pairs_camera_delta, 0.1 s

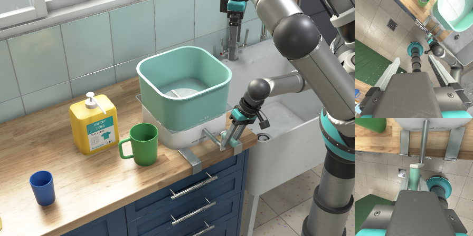R 172 84 1660, -35 76 55, 80 -7 60, 24. L 147 -186 1277, 1 78 63, 22 -62 76, 80. Camera 2135, -1 -78 -63

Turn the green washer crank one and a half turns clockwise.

R: position x=+2 y=-1 z=+1 rotation rx=+0.0 ry=+0.0 rz=+0.1 grip=-2
